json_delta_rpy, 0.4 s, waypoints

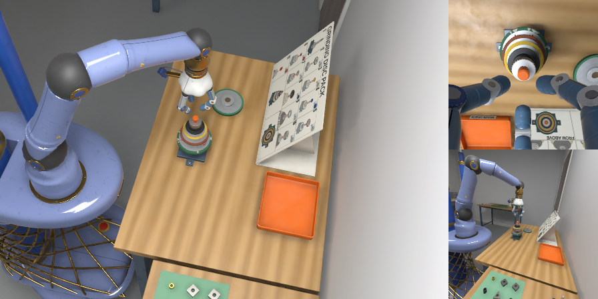R 405 238 230, 0 -1 -100, 50 87 -1, 31, tips 0 -24 147, 20 12 147, -20 12 147. Base. Camera 559 -595 1402, -3 52 -86, 98 19 8

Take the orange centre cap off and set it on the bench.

{"arm": {"position": {"x": 5.7, "y": 0.4, "z": -61.6}, "rotation": {"roll": 0.4, "pitch": 0.3, "yaw": 0.0}, "thumb": {"thumb_x": 0.0, "thumb_y": 0.1, "thumb_z": 0.0}, "index": {"index_x": 0.5, "index_y": 0.2, "index_z": 0.2}, "middle": {"middle_x": -0.5, "middle_y": 0.2, "middle_z": 0.2}}}
